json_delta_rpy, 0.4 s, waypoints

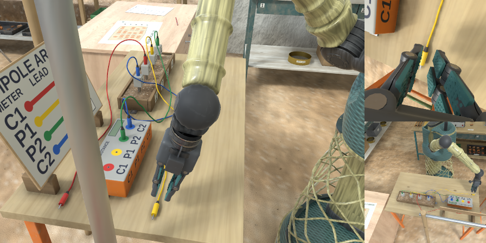R 786 -277 73, 18 -23 -95, -58 76 -30, 20. Camera 1107 128 606, -56 -61 -56, -74 68 0

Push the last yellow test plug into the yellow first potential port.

{"arm": {"position": {"x": 9.8, "y": -12.7, "z": -52.6}, "rotation": {"roll": 0.0, "pitch": -0.1, "yaw": 0.0}}}
